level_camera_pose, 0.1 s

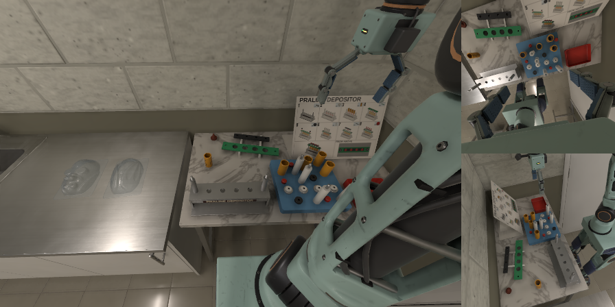R 309 232 400, 0 100 0, 100 0 3, 138. Base. Camera 647, 0 74 68, 100 0 0
R577558350500600500600500503138 B500500500

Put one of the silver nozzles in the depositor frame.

R577560350500600498600500504138
